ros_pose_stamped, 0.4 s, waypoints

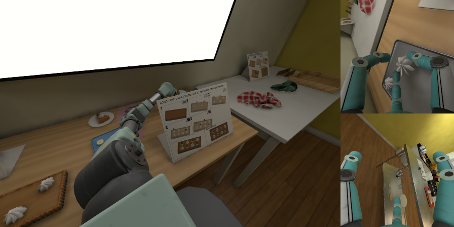R 258 -469 472, 84 -45 -29, -32 -86 40, 142, tips 0 -82 147, 71 41 147, -71 41 147. L 605 587 66, 80 -18 -57, -48 -77 -42, 42, tips 0 31 146, 21 -12 144, -27 -18 146. Base. Head 56 37. Camera 72 74 512, 44 66 -61, 83 -56 0
right_pose: {position: {x: 0.2583, y: -0.4688, z: 0.4720}, orientation: {x: 0.803, y: -0.026, z: 0.533, w: 0.264}}
right_gripper: {position: 0.1421}
right_thumb: {thumb_x: 0.0000, thumb_y: -0.0818, thumb_z: 0.1467}
right_index: {index_x: 0.0707, index_y: 0.0408, index_z: 0.1467}
right_middle: {middle_x: -0.0707, middle_y: 0.0408, middle_z: 0.1467}
left_pose: {position: {x: 0.6052, y: 0.5873, z: 0.0657}, orientation: {x: -0.823, y: 0.328, z: -0.458, w: 0.070}}
left_gripper: {position: 0.0424}
left_thumb: {thumb_x: 0.0000, thumb_y: 0.0312, thumb_z: 0.1465}
left_index: {index_x: 0.0207, index_y: -0.0118, index_z: 0.1441}
left_middle: {middle_x: -0.0272, middle_y: -0.0179, middle_z: 0.1463}
base: {forward: 0.0000, left: 0.0000, turn_left: 0.000}
head: {pan: 0.981, tilt: 0.653}

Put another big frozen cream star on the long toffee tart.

right_pose: {position: {x: 0.2585, y: -0.4685, z: 0.4720}, orientation: {x: 0.803, y: -0.027, z: 0.533, w: 0.264}}
left_pose: {position: {x: 0.5793, y: 0.5545, z: 0.0976}, orientation: {x: -0.827, y: 0.318, z: -0.458, w: 0.074}}
left_gripper: {position: 0.0277}
left_thumb: {thumb_x: 0.0000, thumb_y: 0.0250, thumb_z: 0.1449}
left_index: {index_x: 0.0204, index_y: -0.0116, index_z: 0.1442}
left_middle: {middle_x: -0.0209, middle_y: -0.0102, middle_z: 0.1441}
base: {forward: -0.0001, left: -0.0001, turn_left: 0.000}
